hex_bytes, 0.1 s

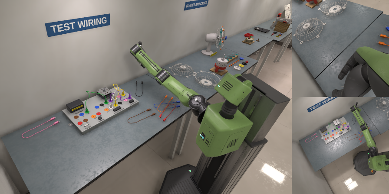R 34 754 1436, -22 69 69, 88 44 -16, 14, tips 15 26 124, 15 67 125, 6 43 74, -10 40 66. Base. Camera 957, 5 61 79, 100 -9 0

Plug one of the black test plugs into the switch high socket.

7B48328427F775A850DB6800800800800800800800800800800800800800800800
